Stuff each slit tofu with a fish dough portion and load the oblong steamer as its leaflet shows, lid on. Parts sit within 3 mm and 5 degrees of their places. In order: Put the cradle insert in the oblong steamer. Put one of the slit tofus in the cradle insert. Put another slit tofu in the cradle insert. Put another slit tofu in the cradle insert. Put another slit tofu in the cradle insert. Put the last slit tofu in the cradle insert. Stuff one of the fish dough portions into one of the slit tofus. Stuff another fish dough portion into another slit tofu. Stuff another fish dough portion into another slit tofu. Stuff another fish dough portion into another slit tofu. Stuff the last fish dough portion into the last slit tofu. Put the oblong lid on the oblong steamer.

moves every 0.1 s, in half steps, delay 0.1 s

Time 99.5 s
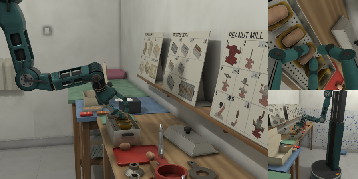C511 R487587570564576515557467424025t500479653i517510652m481511653e395544539

R509432473498526498500i503502501
R523454445497540495500
R531490420497550493500
R536520405498556491500
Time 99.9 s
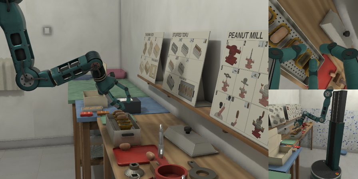C511 R489576564566575504543466416031t500476653i520511652m479512653e395544538

R537536403496558491500
R538542406496560491500
R538542407496562491500
R540542408496562491500
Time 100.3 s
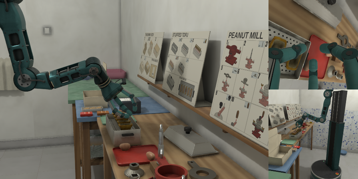C511 R496582544566571475505463407031t500476653i520512653m479512653e394544537

R540544408496560491500
R538544409496556491500
R535540413496550491500
R533534423497542493500
